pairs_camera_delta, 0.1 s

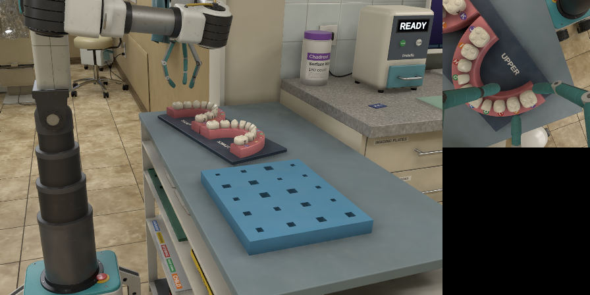R -131 -220 1584, -1 93 37, -82 -22 53, 54, tips 0 -34 199, 29 17 199, -29 17 199. Base. Camera 527, 2 -93 -37

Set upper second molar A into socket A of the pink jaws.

position x=+35 y=-19 z=-71 rotation rx=-0.2 ry=-0.1 rz=+0.1 grip=+29 thumb thumb_x=+0 thumb_y=-17 thumb_z=+0 index index_x=+15 index_y=+9 index_z=+0 middle middle_x=-15 middle_y=+9 middle_z=+0 | base forward=+0 left=+0 turn_left=+0.0
